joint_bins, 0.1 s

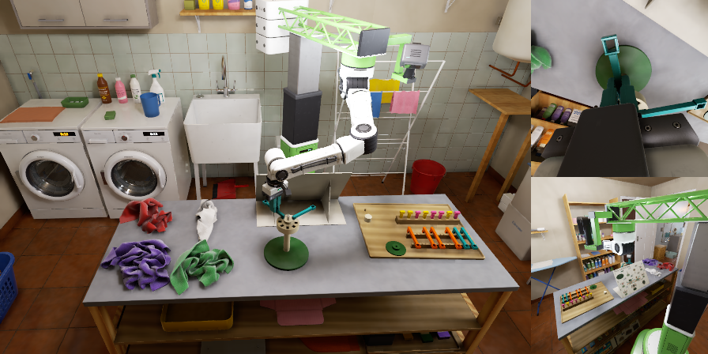R joints 26 80 101 78 -83 -78 61, 532 -494 200, 0 0 -100, -23 97 0, 9. Torso joints 587. Base. Camera 1477 -1005 1074, -74 37 -56, 44 90 0

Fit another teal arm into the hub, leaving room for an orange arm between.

128 127 128 128 129 128 128 0 128 128 128 128
